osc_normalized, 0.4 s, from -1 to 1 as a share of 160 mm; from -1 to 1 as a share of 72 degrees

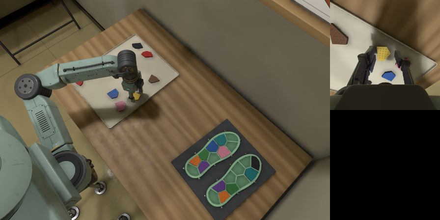R 607 176 50, 0 0 -100, -88 -48 0, 50. Base. Camera 393 -278 962, 27 30 -91, 75 -66 0

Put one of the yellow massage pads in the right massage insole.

[-0.002, 0.020, -0.019, -0.005, -0.001, 0.009, 0.16, 0.000, 0.000, 0.000]
